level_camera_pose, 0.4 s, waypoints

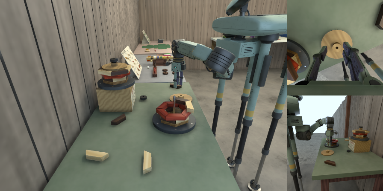R 205 418 1083, 0 100 -1, 57 1 82, 47. Base. Camera 531, -2 42 91, 100 4 0
R551605521500600499557501582047 B500500500

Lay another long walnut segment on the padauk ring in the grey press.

R554613556500600500557500582047
